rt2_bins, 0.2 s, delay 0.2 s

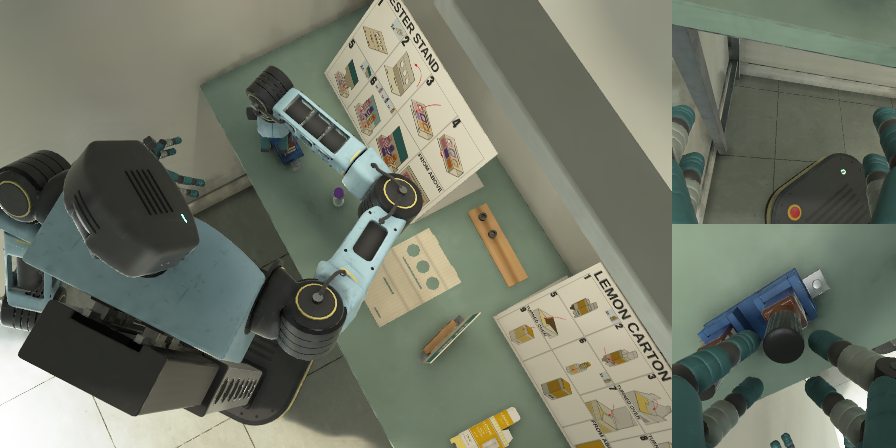R 420 30 903, 1 4 -100, -92 -40 -2, 31, tips 18 -24 131, 19 24 131, -19 23 131, -19 -23 131. L 290 211 801, 54 -54 -64, -55 -81 21, 112, tips 19 66 131, 19 -66 131, -19 -66 131, -19 66 131. Base. Camera 5 -304 2177, 22 10 -97, 43 -90 0

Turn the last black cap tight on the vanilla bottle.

0 126 122 127 128 128 212 184 128 128 128 128 128 128 128 128 128 128 128 128 128 128 128 128 128 128 0 128 128 128 128 128 128 128 128 128 128 128 128 128 128 128
